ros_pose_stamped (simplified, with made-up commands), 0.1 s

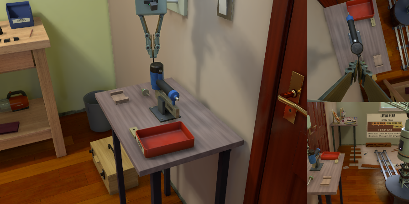R 999 477 221, 1 -1 -100, -93 38 -1, 3. Base. Camera 538 -681 672, 32 81 -48, 92 -38 -3
pose: {position: {x: 0.9985, y: 0.4766, z: 0.2212}, orientation: {x: -0.558, y: 0.829, z: -0.005, w: 0.002}}
gripper: {position: 0.0029}
base: {forward: 0.0000, left: 0.0000, turn_left: 0.000}

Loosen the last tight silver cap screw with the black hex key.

pose: {position: {x: 0.9910, y: 0.4782, z: 0.2202}, orientation: {x: -0.656, y: 0.754, z: -0.005, w: 0.000}}
gripper: {position: 0.0000}
